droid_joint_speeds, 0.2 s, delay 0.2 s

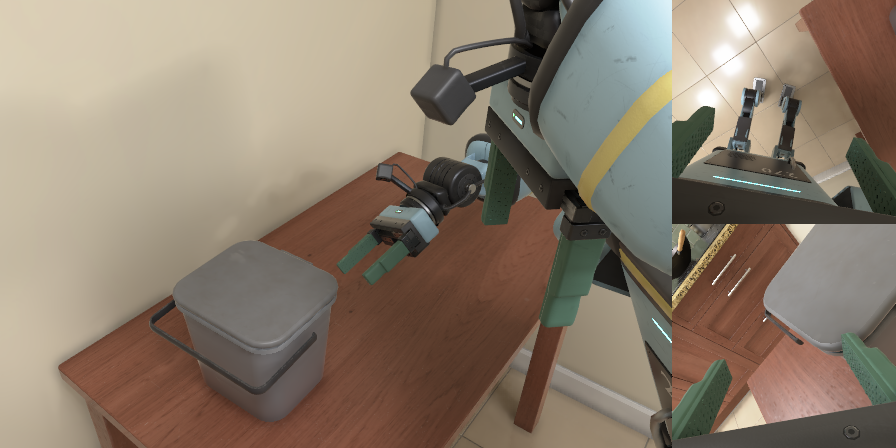R joints -38 67 60 136 -90 28 17, 427 -368 993, 78 47 -42, 26 -85 -45, 92. L joints 155 7 -73 78 126 -115 86, 365 -5 1284, 0 0 -100, 0 -100 0, 110. Torso joints 401. Camera 542 322 1538, -10 -83 -55, -99 11 1

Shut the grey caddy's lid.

[0.02, 0.03, 0.66, 0.02, 0.34, 0.44, 0.20, 0.00, 0.01, 0.00, 0.00, -0.01, 0.00, -0.01, 0.00, 0.00, -0.003]
